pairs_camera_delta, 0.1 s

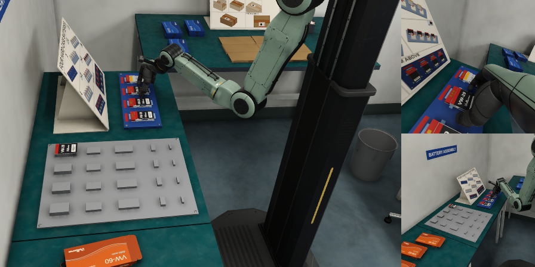R -249 -193 1724, -43 76 48, -22 -61 76, 46, tips 20 10 149, 19 98 150, 8 53 89, -13 48 80. Base. Camera 911, 9 -80 -59

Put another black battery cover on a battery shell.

position x=+1 y=-2 z=-2 rotation rx=+0.2 ry=+0.0 rz=+0.0 grip=-1 thumb thumb_x=-1 thumb_y=+1 thumb_z=+0 index index_x=+0 index_y=+0 index_z=+0 middle middle_x=+0 middle_y=+0 middle_z=+0 ring ring_x=+0 ring_y=+0 ring_z=-1 | base forward=+0 left=+0 turn_left=+0.0
